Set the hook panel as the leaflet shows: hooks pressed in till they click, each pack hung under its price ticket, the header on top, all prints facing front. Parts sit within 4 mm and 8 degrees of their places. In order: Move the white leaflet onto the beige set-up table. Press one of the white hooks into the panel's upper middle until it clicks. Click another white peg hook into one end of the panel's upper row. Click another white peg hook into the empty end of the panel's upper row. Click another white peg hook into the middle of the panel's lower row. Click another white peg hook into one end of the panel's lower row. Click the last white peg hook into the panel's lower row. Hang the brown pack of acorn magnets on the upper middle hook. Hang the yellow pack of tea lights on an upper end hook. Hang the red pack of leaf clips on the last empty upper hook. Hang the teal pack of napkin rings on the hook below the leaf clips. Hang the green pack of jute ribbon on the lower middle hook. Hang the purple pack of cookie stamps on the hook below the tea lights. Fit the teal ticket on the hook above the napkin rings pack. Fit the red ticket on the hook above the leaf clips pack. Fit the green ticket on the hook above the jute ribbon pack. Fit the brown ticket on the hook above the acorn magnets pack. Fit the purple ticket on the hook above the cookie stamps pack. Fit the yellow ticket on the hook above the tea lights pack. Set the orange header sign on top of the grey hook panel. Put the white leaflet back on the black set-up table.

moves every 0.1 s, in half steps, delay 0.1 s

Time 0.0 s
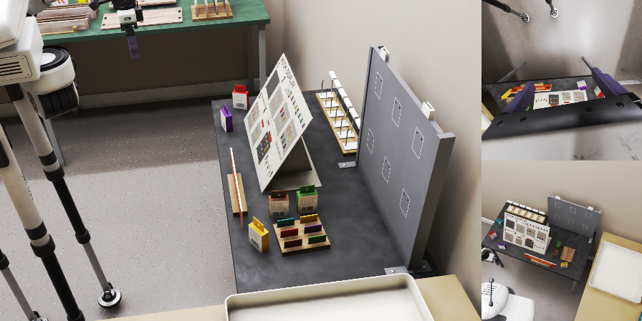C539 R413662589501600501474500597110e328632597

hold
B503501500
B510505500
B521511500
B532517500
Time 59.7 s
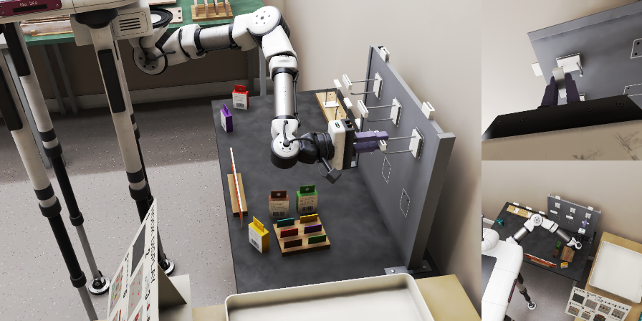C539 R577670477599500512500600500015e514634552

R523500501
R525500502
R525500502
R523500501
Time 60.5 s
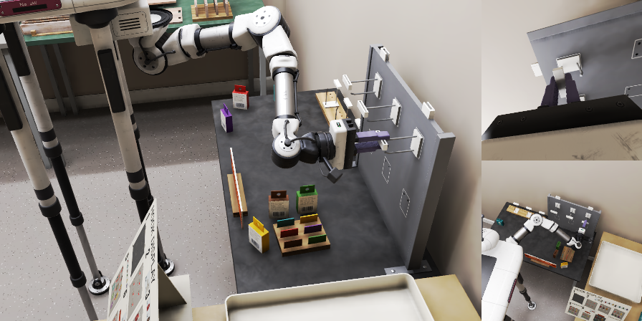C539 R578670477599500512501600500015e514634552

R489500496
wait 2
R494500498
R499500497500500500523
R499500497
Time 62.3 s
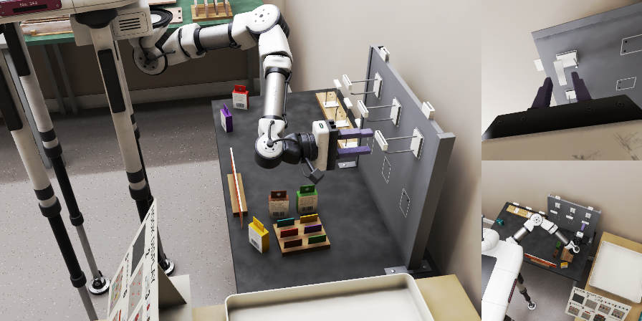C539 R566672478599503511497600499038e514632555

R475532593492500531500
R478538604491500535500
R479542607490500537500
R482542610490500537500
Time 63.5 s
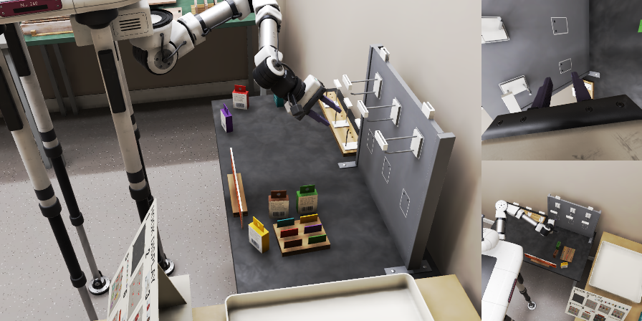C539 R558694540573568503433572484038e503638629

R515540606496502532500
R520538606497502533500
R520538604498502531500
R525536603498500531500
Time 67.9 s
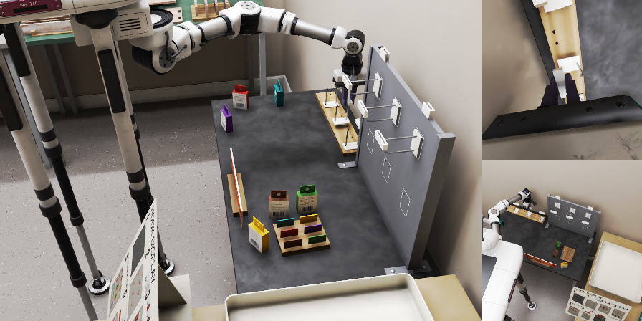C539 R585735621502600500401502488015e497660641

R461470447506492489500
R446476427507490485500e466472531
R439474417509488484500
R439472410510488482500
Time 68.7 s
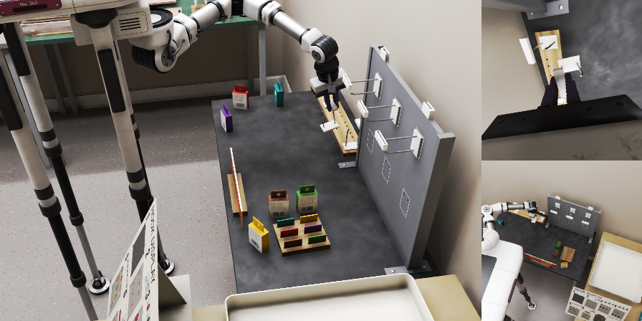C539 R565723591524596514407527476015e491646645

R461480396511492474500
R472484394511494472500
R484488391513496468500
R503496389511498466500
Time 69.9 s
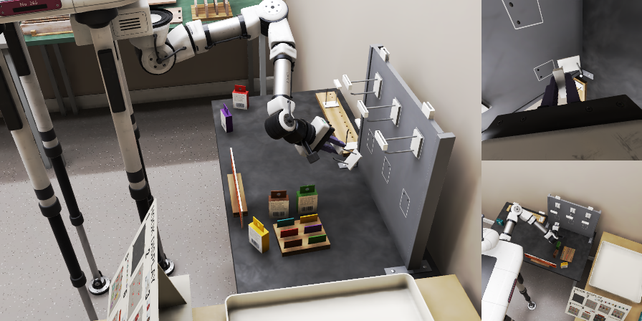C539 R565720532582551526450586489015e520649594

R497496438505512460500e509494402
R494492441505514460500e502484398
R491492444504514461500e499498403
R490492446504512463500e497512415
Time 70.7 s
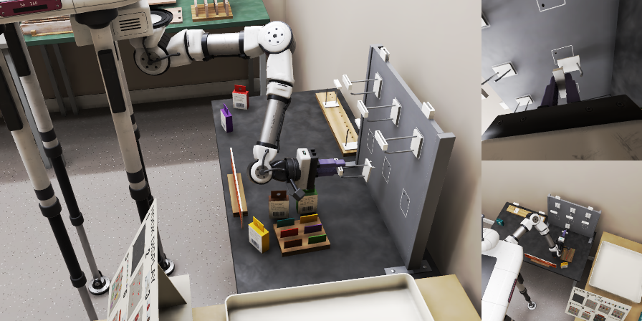C539 R563718510599503513497600499015e519649561

R528498497e498498493
R521500501
R508500501
hold
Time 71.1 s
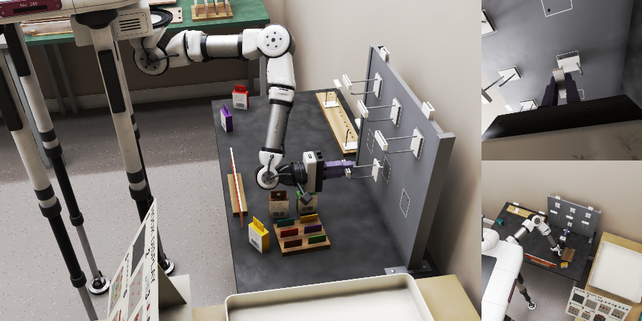C539 R568718509599500512500600500015e519649560

hold
hold
R508500501
R515500499499500497500
R519500500
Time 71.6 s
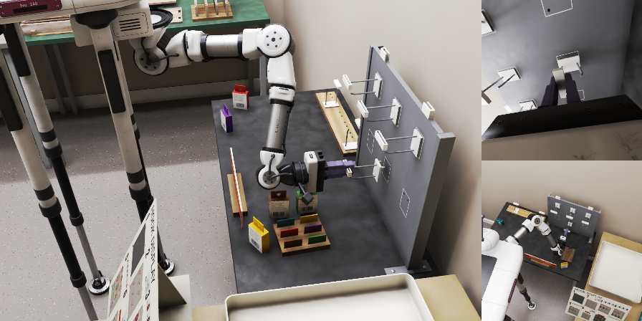C539 R569718510599499512501600500015e519649560

R515502499
R514500503
R512500502
hold
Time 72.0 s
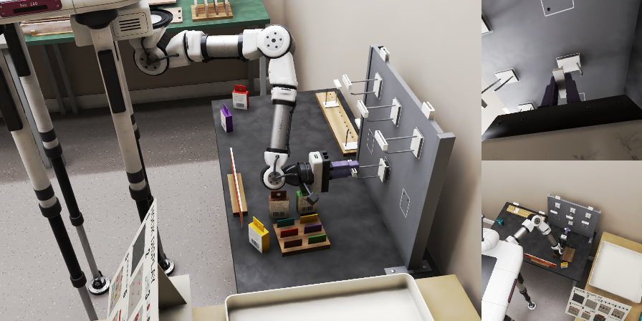C539 R572718510599499512501600500015e519649560

hold
hold
R504500501
R510500501
R516500503
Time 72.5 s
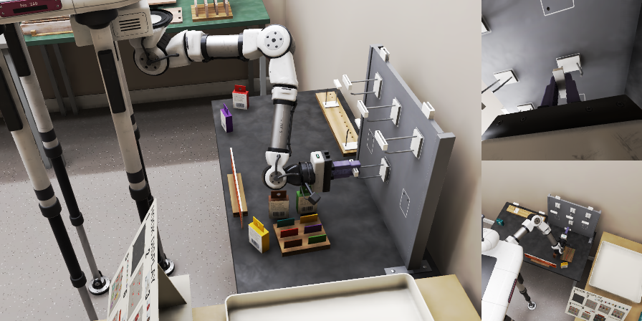C539 R574718510599499512501600500015e519649561

R518500502
R522500503
R526500504500500500500
hold
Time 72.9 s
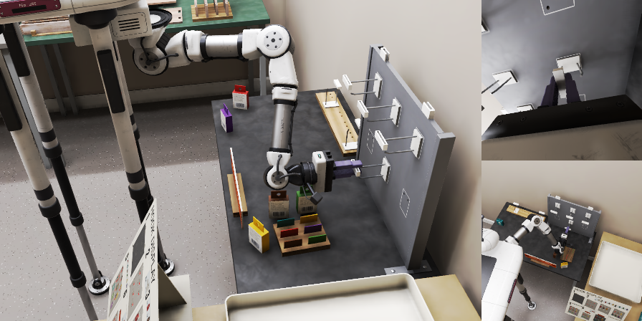C539 R574718510599499513501600500015e519650561

hold
R516500503
R506500502
R497500501
R489500501
R489500501
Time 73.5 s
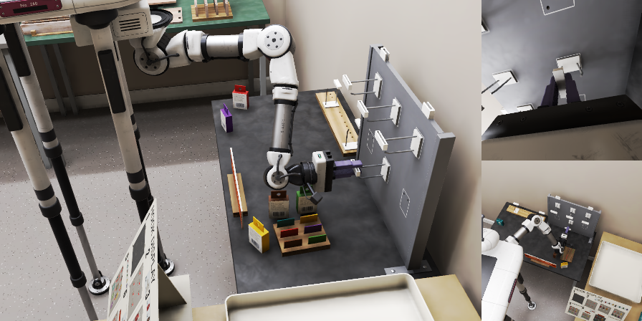C539 R574718510599499512501600500015e519649561

hold
hold
R496500501
R499500502500500500523
hold
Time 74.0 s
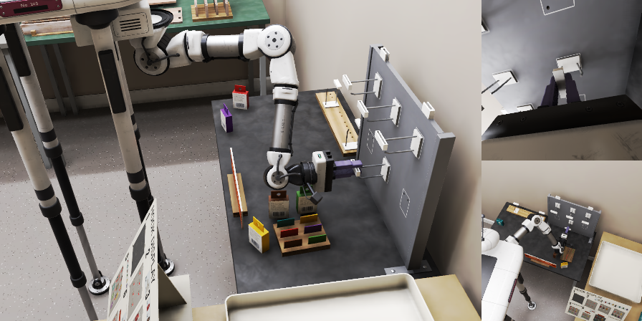C539 R574718510599499512501600500015e519650561

R500500500
hold
hold
hold
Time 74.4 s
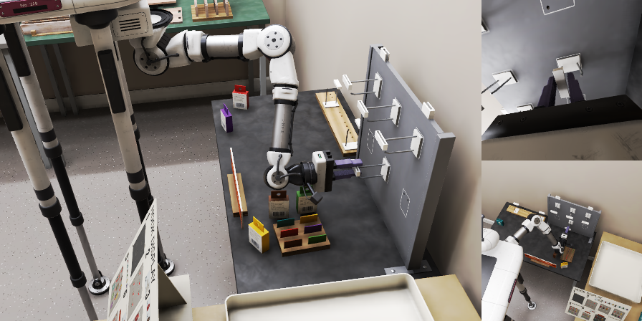C539 R574718510599499512501600500037e519650561

R497500501
R487500500
R473500497
R457500496
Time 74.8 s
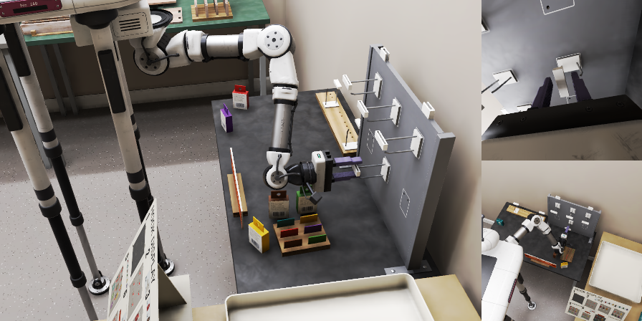C539 R572718510599499512501600500038e519650561

R448500499501500503500
R461498516501498509500
R483496539501498515500
R504492569502496526500
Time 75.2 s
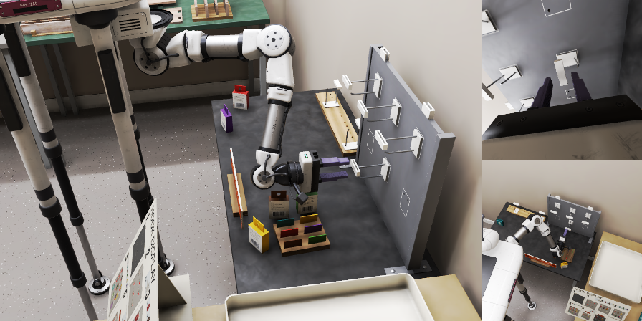C539 R564718511599503513497600500038e519647563

R512490590504494533500
R516488604504492537500
R515490606504492539500e484446632
R517490607503492541500e477476657
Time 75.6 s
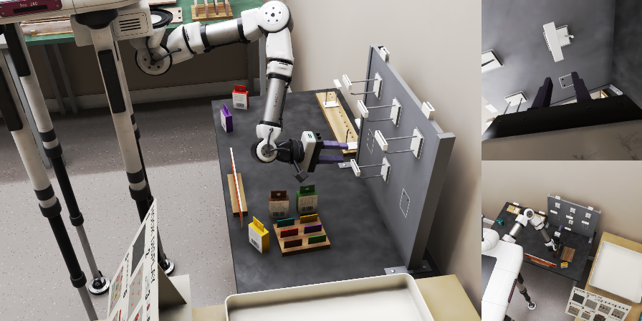C539 R566716529595525517474597502038e518634585

R516490609501490540500e468494660
R516490609502490539500e458500646
R517490607502488539500e451498627
R517492607500486538500e449510616
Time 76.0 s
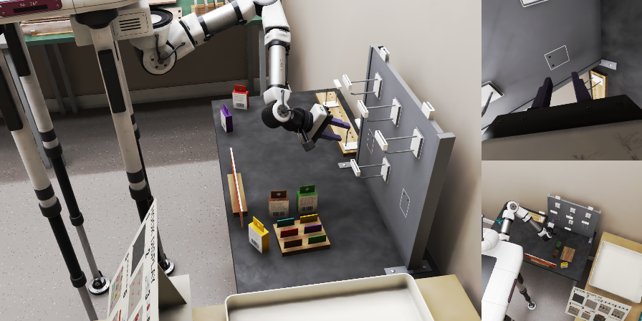C539 R569714551583550523448586501038e510633615

R516492609501484536500e449502595
R515496608501484536500e453508579
R516494609499482534500e457512566
R516500611499480535500e461508554
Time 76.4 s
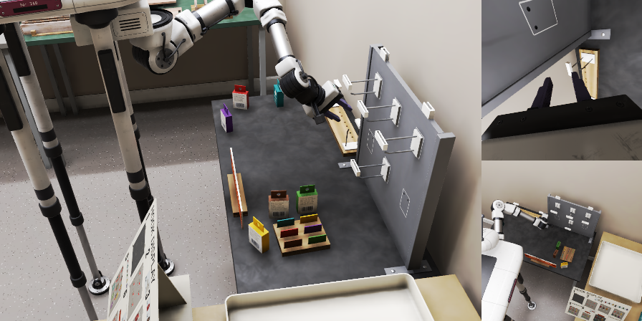C539 R572712573565569531428570494038e500635632

R517504613499482534500e468500538
R515508613497486533500e470500534
R513514612496490532500
R513516612496494532500
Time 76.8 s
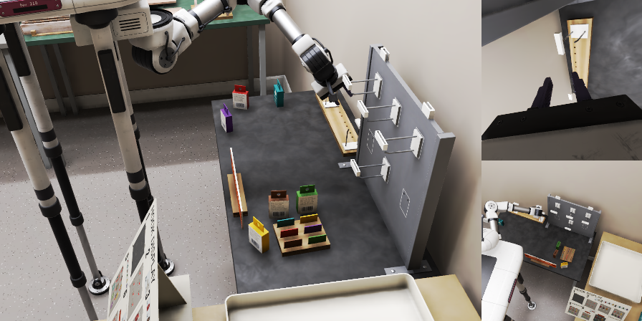C539 R576713596543583536415551484038e493636640

R513518612496498530500
R513520612496500530500
R513522612494502530500
R514524610494506530500
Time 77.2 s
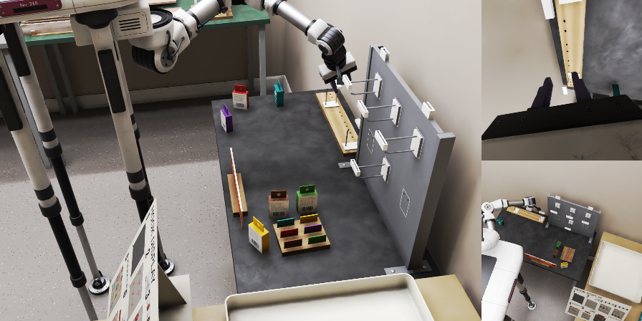C539 R578717619523591534407531482038e490640644

R512524609493508527500
R513524608493508527500
R511526605494508525500
R509536587495508522500
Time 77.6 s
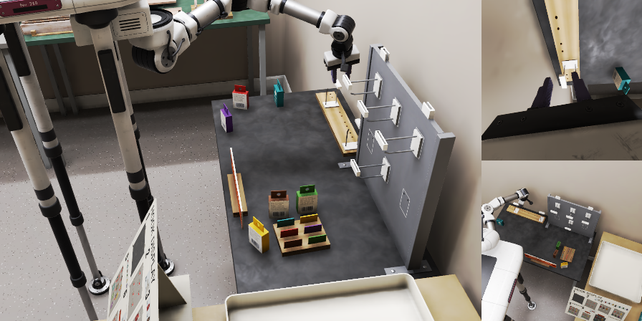C539 R581722641506596528402511485038e492647644

R505544567497506514500
R503542541499502508500
R501534522
R500520506500500500500
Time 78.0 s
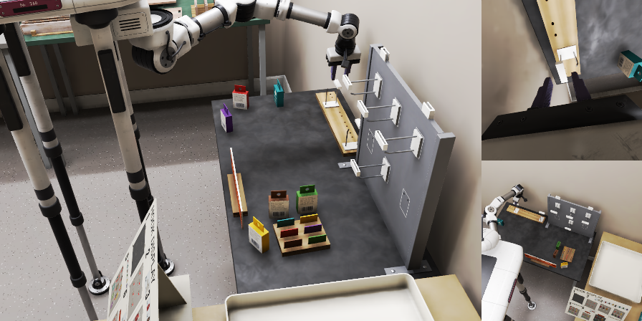C539 R582730654498597525401501488038e495654642

hold
hold
hold
hold
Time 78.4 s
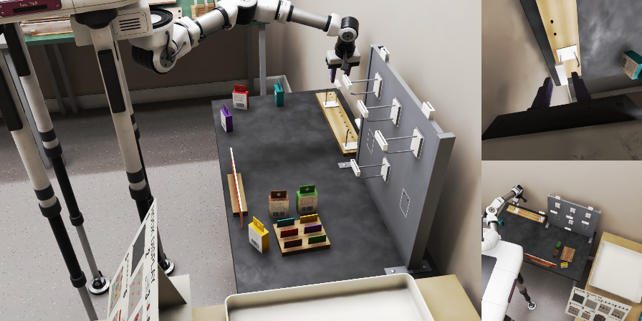C539 R582732654498597525401501488038e495655643

R499508504
R498518506
R497530509
R499536510
R499532510
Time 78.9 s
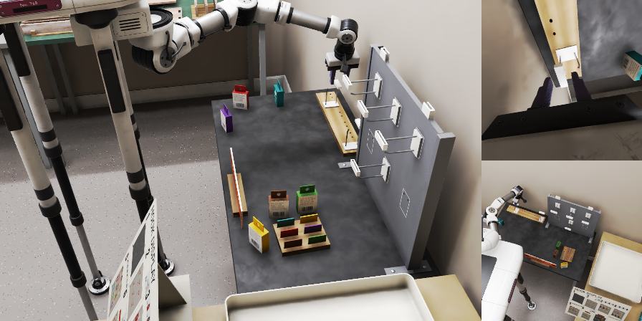C539 R581736655498597525401501488038e495658643

R500524506
hold
R500506500
hold
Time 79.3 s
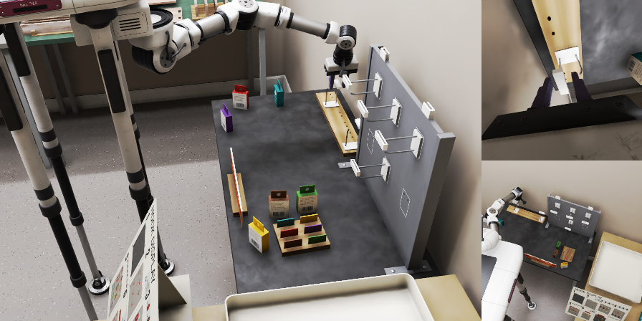C539 R581740656498597525401501488038e495659643

R500500500500502500462
hold
hold
hold
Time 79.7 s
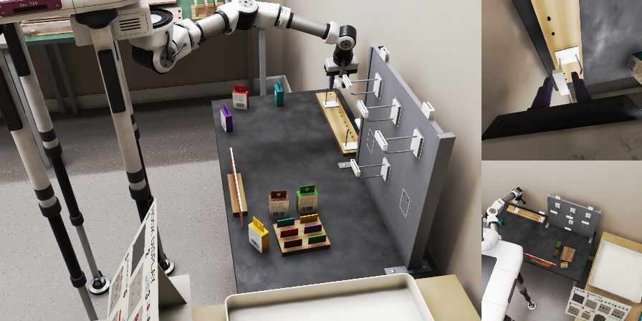C539 R581740657498597526401501489032e495659643

hold
hold
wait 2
R500494500
R500484500
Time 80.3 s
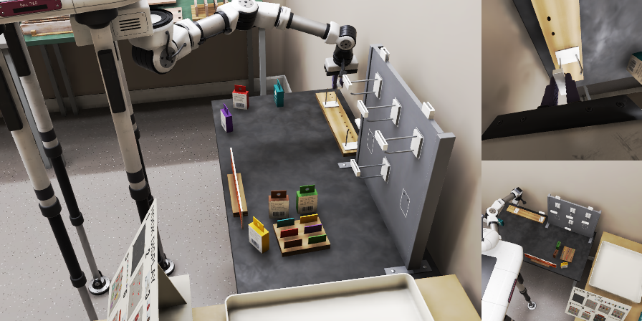C539 R581740656498597526401501489015e495659643

R498470499
R497460495501498498500
R492456480499498496500
R483460456498498493500
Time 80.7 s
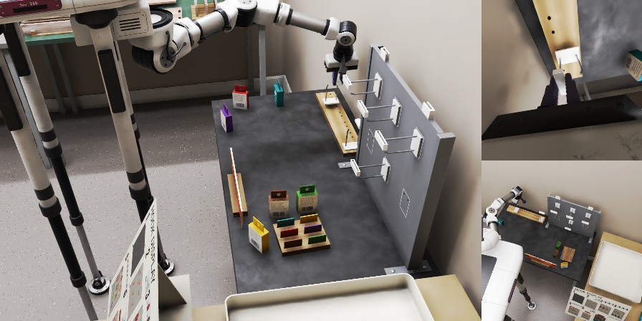C539 R581734656499597526401502488015e493654644

R472464434497498489500
R465462417497498484500
R461460407495498484500
R461460403495496484500
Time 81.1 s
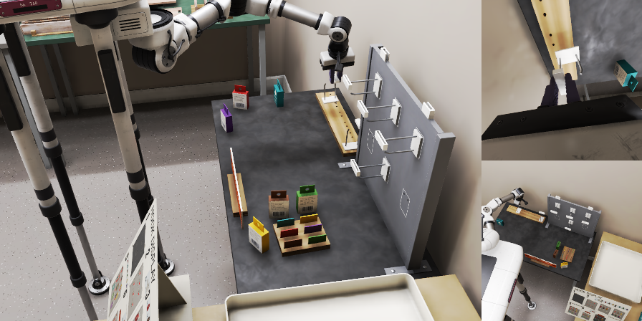C539 R575726642508597525401511487015e485645650

R461462403496496482500
R461460401496498482500e471468511
R461462403496498482500
R463464401496496480500
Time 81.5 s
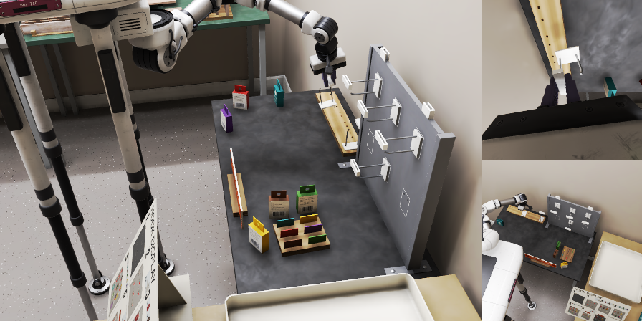C539 R567718622520595522404523485015e479638652

R466466400497496476500
R466470398498498474500
R469472397499498470500
R471478396502498469500e523506487
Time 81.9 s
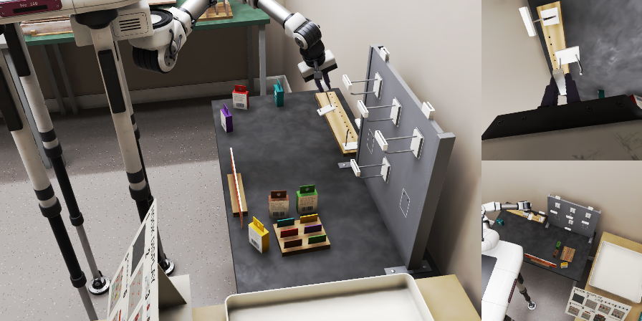C539 R560711602535591522410539483015e479632650

R475482397503498465500e539532484
R480488403504498463500
R486490409504498461500
R489496414506498462500
